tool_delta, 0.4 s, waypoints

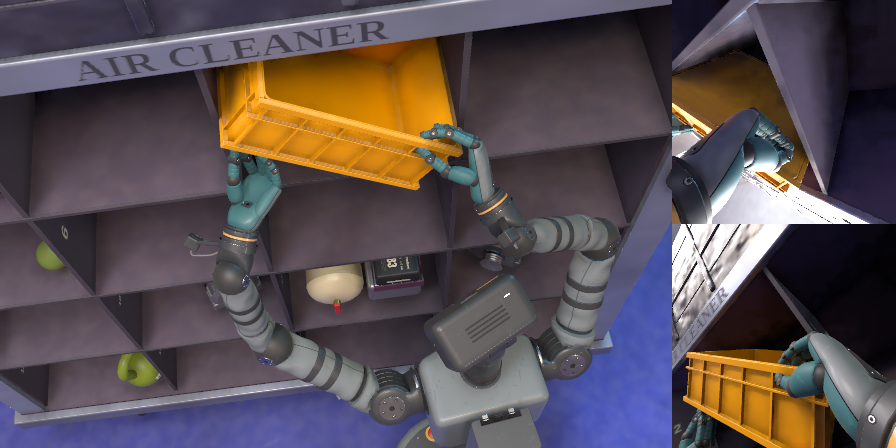R 47 1265 767, -94 -15 30, 32 -62 72, 2, tips 16 41 123, 20 66 125, 4 52 125, -12 53 122, -26 79 109. L -258 1232 760, -9 -90 42, -57 -30 -77, 0, tips 15 -41 124, 21 -51 126, 4 -49 125, -12 -51 122, -27 -53 109. Camera 1787, -7 89 45, 100 8 0

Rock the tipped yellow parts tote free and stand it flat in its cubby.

R531464480498506503498t504528486i500483494m501491495r500500500l497494501 L465538488496496488500t501496499i500504498m500501499r500500500l500500500
